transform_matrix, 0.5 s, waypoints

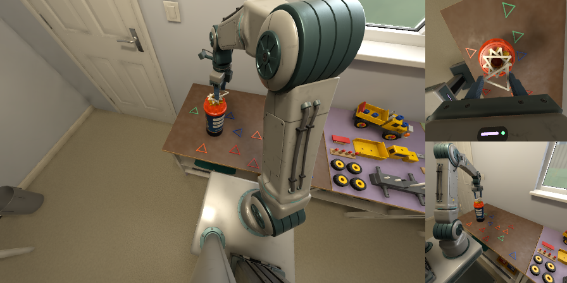R 496 259 1076, 0 -1 -100, 97 -23 0, 56. Base. Camera -13 167 1538, 47 12 -87, 24 -97 0
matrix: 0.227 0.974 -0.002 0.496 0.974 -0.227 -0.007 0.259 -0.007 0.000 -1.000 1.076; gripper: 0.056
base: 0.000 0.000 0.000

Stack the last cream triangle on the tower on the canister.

matrix: 0.193 0.981 -0.004 0.497 0.981 -0.193 0.001 0.284 0.001 -0.004 -1.000 1.068; gripper: 0.046
